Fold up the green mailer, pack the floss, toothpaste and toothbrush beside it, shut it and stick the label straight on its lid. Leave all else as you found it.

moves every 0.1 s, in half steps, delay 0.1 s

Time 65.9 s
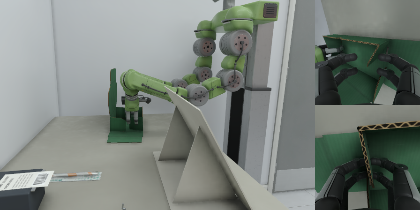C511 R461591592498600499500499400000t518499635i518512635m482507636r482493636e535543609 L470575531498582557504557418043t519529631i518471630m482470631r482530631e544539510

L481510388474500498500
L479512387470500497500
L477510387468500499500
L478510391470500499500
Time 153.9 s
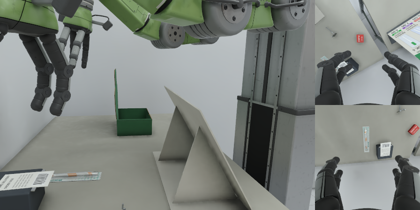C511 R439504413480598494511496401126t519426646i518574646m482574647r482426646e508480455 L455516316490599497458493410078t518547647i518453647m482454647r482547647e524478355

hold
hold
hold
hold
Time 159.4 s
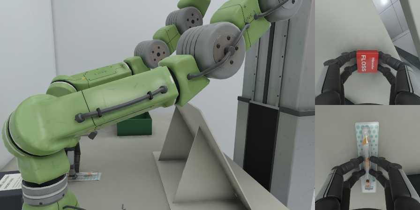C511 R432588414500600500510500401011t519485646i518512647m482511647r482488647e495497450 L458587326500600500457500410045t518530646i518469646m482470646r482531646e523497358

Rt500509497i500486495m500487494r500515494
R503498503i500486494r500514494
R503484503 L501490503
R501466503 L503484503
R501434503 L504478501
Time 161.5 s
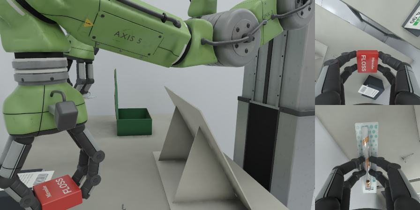C511 R441522403481598500594518472008t519486646i518511646m482510646r482489646e510486450 L465544321504600502418504443045t518530646i518469646m482470646r482531646e529492358

R517432486506444508500 L515436492503530499500
R517430485505444506500 L515436492503530499500
R517434486505446506500 L513440492501528496500
R512448489505458506500 L511452493501522496500
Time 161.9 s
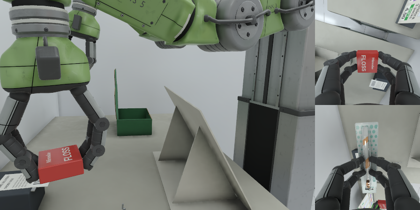C511 R444508400477597495596523512008t519486646i518511646m482510646r482489646e512480450 L467531318505600502408505462045t518530646i518469646m482470646r482531646e529485357

R508468494503472505500 L508468496501514498500
R504484499501486503500
L501494503500502500500
hold
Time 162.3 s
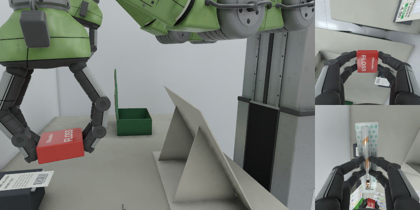C511 R446502398475597492592526529008t519486646i518511646m482510646r482489646e512476450 L469526317507600502405507470045t518530646i518469646m482470646r482531646e529480356

R501500503
hold
hold
B499498500
Rt500509496m500489495r500513495 B497494499
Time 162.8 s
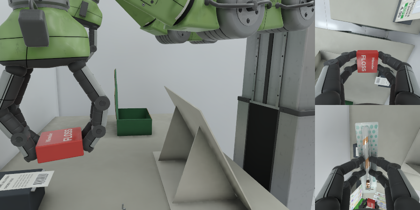C511 R446502398475597492592526529008t519486646i518511646m482510646r482489646e512476450 L468525317506600502405507470045t518530646i518469646m482470646r482531646e529480356

L503498503 B494487498
B491479496
B487471495
B484465493
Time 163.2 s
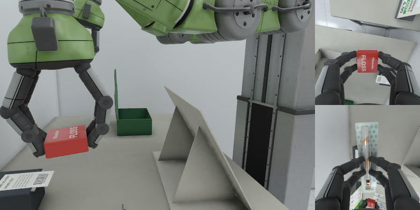C511 R446503405475597493592526529008t519487646i518511646m482510646r482489647e513476455 L468526324506600503405507471045t518530646i518469646m482470646r482531646e529480362

B481459492
B479453491
B476448490
B474444490
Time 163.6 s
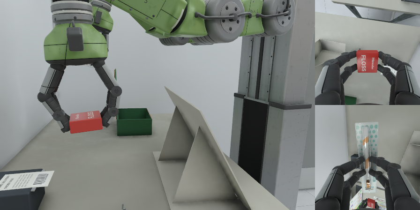C511 R448502432475597493593526526008t519487646i518511646m482510646r482489647e517476481 L468526350507600502404507473045t518530646i518469646m482470646r482531646e530480387

B472440489
L503496505 B471436488
B470434487
B469432487
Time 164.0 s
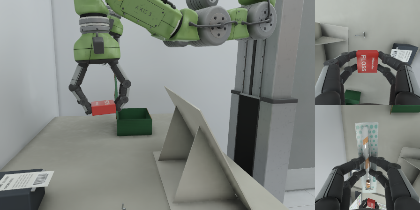C511 R452502464475597494594526523008t519487646i518511646m482510646r482489647e522476511 L470525382507600502403507476045t518530646i518469646m482470646r482531646e532480417

B468432487
B468432487
B469432487
B470433488
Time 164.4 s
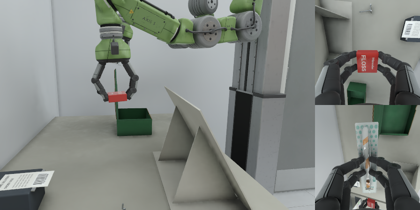C511 R458502500475597495595526519008t519487646i518511646m482510646r482489647e529476544 L472525417507600501402507480045t518530646i518469646m482470646r482531646e536480449

B471436488
B472440489
B474443489
B476448490
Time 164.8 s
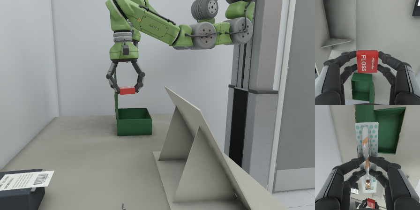C511 R463502532475597495595526516008t519487646i518511646m482510646r482489647e537476573 L475525448507600501402507483045t518530646i518469646m482470646r482531646e540480478

B478453491
B481459492
B484464494
B487471495
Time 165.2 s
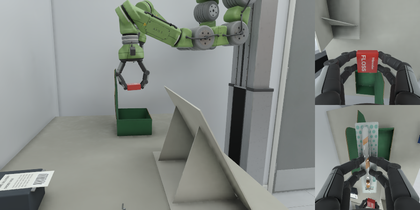C511 R468502552474597496596526514008t519487646i518511646m482510646r482489647e541476589 L478525468507600501401507485045t518530646i518469646m482470646r482531646e543480494

B490478496
B493485497
hold
hold
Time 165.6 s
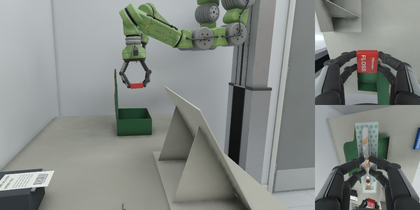C511 R470502562475597496596526513008t519487646i518511646m482510646r482489647e545476601 L479525479507600501401507486045t518530646i518469646m482470646r482531646e545480506

hold
hold
hold
hold
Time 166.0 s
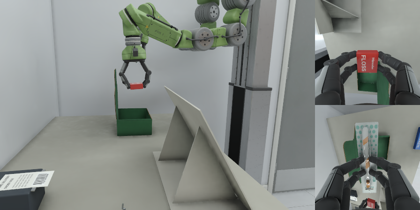C511 R470503560475597497596526513008t519487646i518511646m482510646r482489647e545476600 L479526477507600501401507486045t518530646i518469646m482470646r482531646e545480505

Ri500485493m500489496r500512495
hold
hold
hold
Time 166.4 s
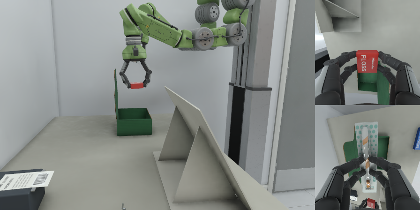C511 R470502561474597496596526513008t519487646i518511646m482510647r482489647e545476601 L479525478507600501401507486045t518530646i518469646m482470646r482531646e545480505

R502546488499500504500 L503514510
R501594480499500506500 L503530523
R503620476499500508500 L504538529
R501616476499500508500 L504536529
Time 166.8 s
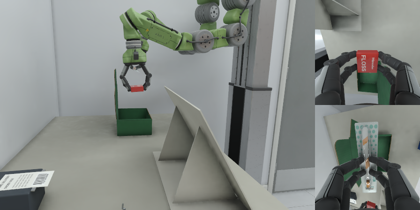C511 R470517558472596497595529513008t519487646i518511646m482510647r482489647e547485601 L479531481507600501401507486045t518530646i518469646m482470646r482531646e546483507

R501618474497500508500 L504536531
R500618474497500510500 L504538529
R502620472497500510500 L502538527
R501618474497500510500 L502538529
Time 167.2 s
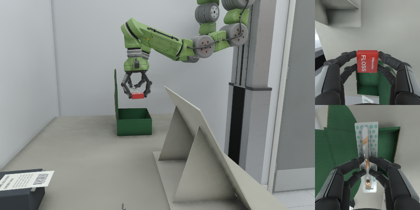C511 R469539553467594496593533513008t519487646i518511646m482510647r482489647e550494601 L480538486507600501401507486045t518530646i518469646m482470646r482531646e548487509

R495610477497500508500 L502536529
R486604482 L504536529
R477592489497500504500 L504536529
R473584494 L504538529
